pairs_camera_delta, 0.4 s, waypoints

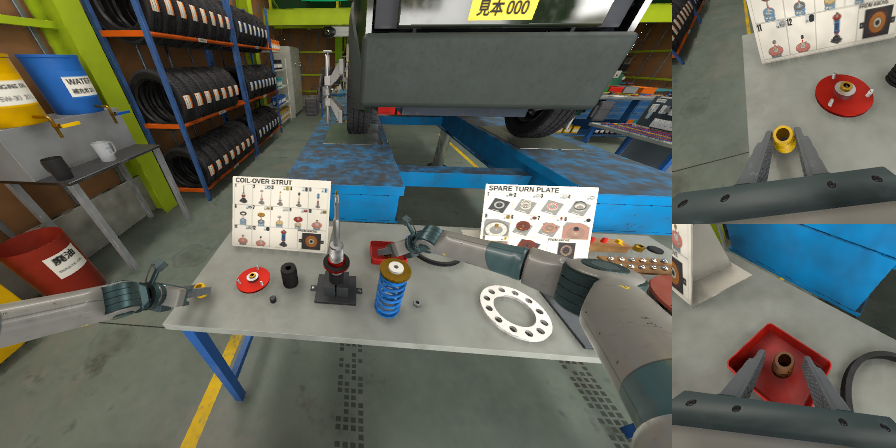R 215 106 923, -29 23 93, 91 -25 34, 66. L -462 224 765, 13 20 97, 98 11 -16, 37. Base. Head 0 36. Camera 661, 0 -81 -59

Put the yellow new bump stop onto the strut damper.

R: position x=+5 y=-66 z=-63 rotation rx=+0.3 ry=-1.0 rz=-0.8 | L: position x=+8 y=-70 z=-52 rotation rx=+0.0 ry=+2.7 rz=+2.0 grip=-6 | base forward=+0 left=+0 turn_left=+0.0
